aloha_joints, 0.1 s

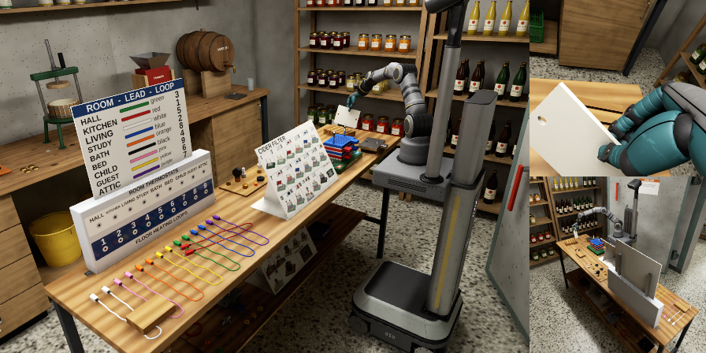R joints 49 40 10 72 22 42 -12, 537 -320 173, 12 37 -92, 80 -58 -12, 0, tips 13 34 103, 17 44 105, 2 44 105. Torso joints 593. Base. Camera -398 1676 823, 55 -71 -44, -80 -60 -4
[0.861, 0.692, 0.173, 1.256, 0.392, 0.728, -0.211, 0.00, 0.013, 0.034, 0.103, 0.017, 0.044, 0.105, 0.002, 0.044, 0.105, 0.593, 0.000, 0.000, 0.000]

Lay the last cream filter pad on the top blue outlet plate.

[0.872, 0.619, 0.138, 1.357, 0.510, 0.746, 0.075, 0.00, 0.016, 0.059, 0.090, 0.016, 0.026, 0.096, 0.004, 0.034, 0.100, 0.593, 0.000, 0.000, 0.000]
